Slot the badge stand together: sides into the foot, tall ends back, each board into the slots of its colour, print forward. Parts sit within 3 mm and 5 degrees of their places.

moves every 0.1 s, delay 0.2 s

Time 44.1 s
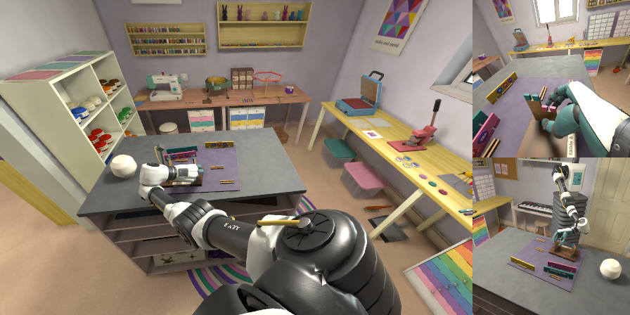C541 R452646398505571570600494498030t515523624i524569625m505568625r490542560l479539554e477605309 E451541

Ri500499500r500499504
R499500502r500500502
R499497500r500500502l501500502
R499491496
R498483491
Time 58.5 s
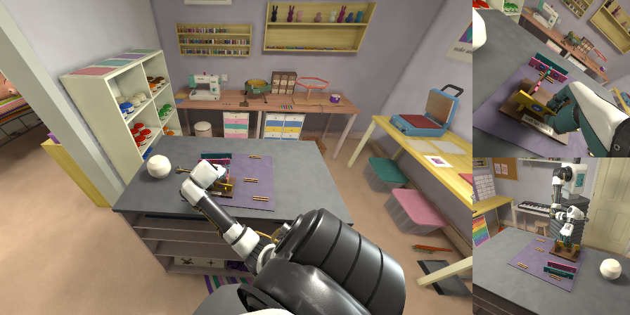C541 R475646377496600508515493599001t514535624i523551626m506552625r489542556l478542551e523632296 E451541

hold
R500498502500500502500
R500494502500499505500
R500493503
R500495503500500501500
R500497502
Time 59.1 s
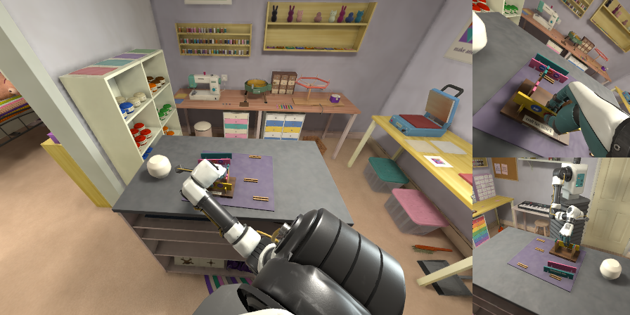C541 R475645377493599508515494599001t514535624i523551626m506552625r489542556l478542551e525632296 E451541

hold
hold
R500500502
R500500502501501500500
R500501502501502500500
R500502501502502500500
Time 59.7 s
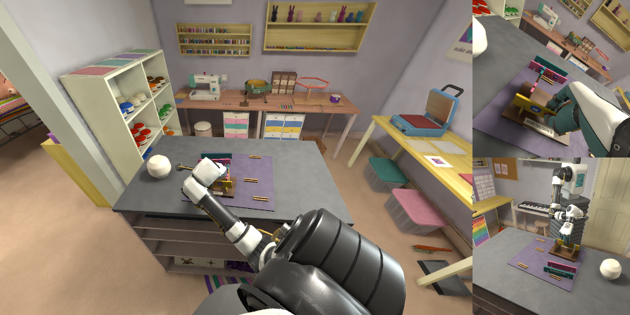C541 R475644377492599508515494599001t514535624i523551626m506552625r489542556l478542551e525632297 E451541

R501503501t504521492i498489495r500501500
R500505501500501501500
R500504504496501501500
R500503505494500501500
R500503503498500500500
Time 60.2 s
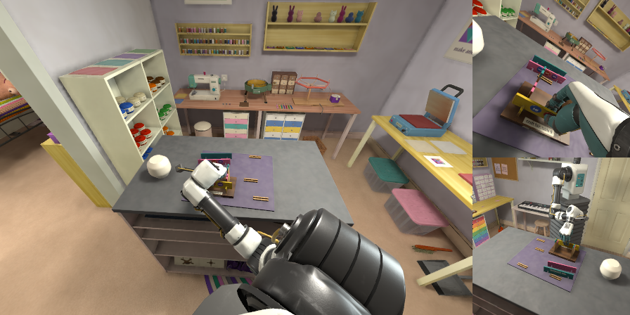C541 R475645377492599510518492598001t514535624i524551626m506552625r490543556l478542551e524632295 E451541

R499503500504500499500
R499502498505500499500
hold
hold
hold
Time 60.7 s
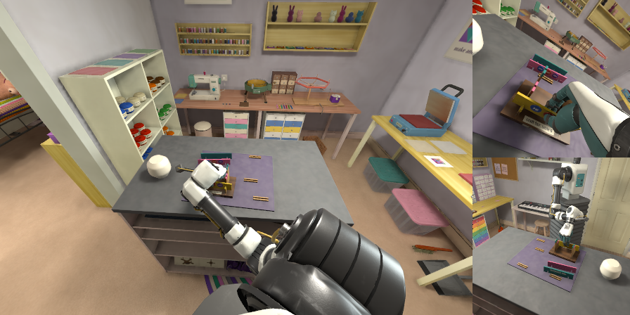C541 R475646377492599510518492598001t515535624i524551626m506552625r490543556l478542551e524633295 E451541

R500504503500501500500t505530486i496485493m499486492
R500508503500502500500t505533484i495484492m499485491
R500510502t505534484m499484491
R500510501i493486494
R500513501499500500500
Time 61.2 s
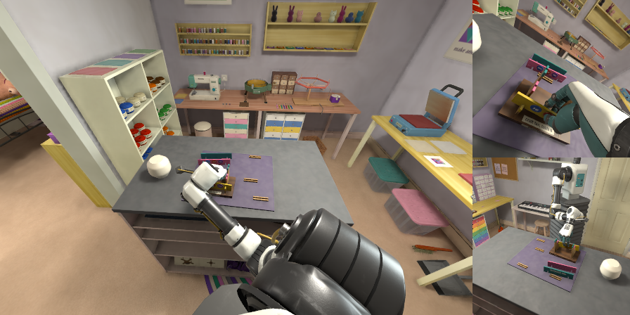C541 R475647377492599511520491598000t515535624i528550625m505552625r490543556l478542551e524633295 E451541

R500516501t505534483
Ri491486493
hold
R500506502
R500503502
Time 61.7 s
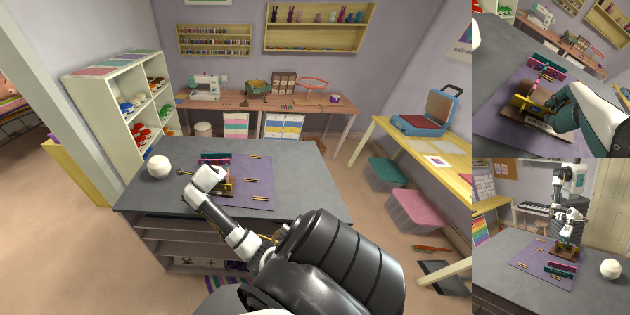C541 R475649378492599511520490597000t515536624i528550625m506552625r490543556l478542551e524633294 E451541

Rt506534483i491484492
R500503501
R500503501
Ri493482491
Rt505526489i495486493m499488493
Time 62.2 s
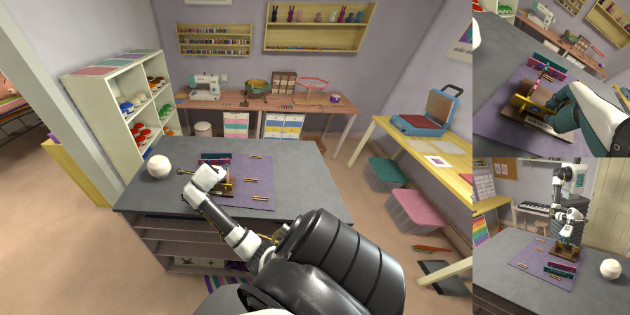C541 R475648377492599511520491598000t515536624i524551626m506552625r490543556l478542551e524633294 E451541

R500502502t502509497i498495498m500496498
Rt500499500i501501500m500501500
R500501502t500497500i502503500m500503500
R500499501t500496500i501506501m500505500
R500490501t500485500i501516499m500515499r500498503l501498504
R501479501t500487500i500516500m499515500r500499503l500499503
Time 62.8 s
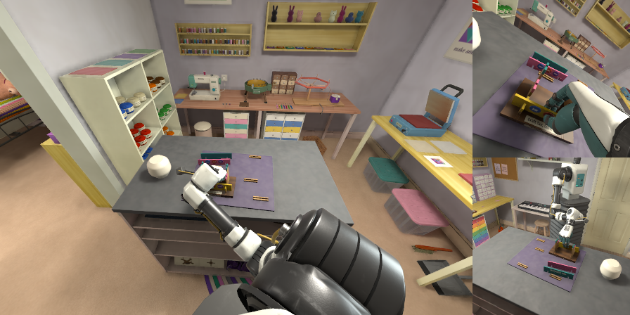C541 R475648377492599510520491598006t515533624i524553626m507555625r490543556l478542551e524633294 E451541

R501467501t500494500i499512499r500498507l501498506
R501459501m500504501r500500504
R500456501r500500503l501500502
R500460501r500500502l500500502
R500468501r500500502
